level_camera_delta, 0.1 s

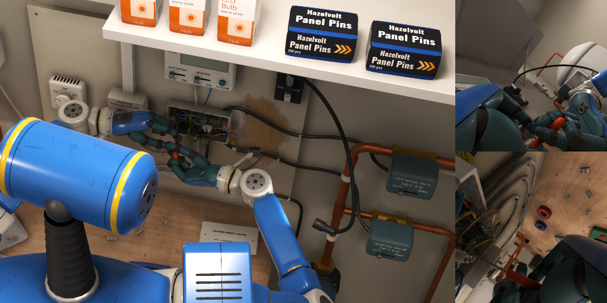R -55 1220 1202, -75 -53 39, -53 84 12, 0, tips 12 41 123, 17 49 124, 7 46 63. L -52 1220 1220, 83 56 0, -56 82 13, 12, tips 15 -28 124, 15 -66 125, 6 -44 74. Camera 1515, 4 71 70, 100 -6 0

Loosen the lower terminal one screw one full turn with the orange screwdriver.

R500500501500500500500t507518493i504483492m500500500 L503501499500500499499t500500500i500500500m500500500
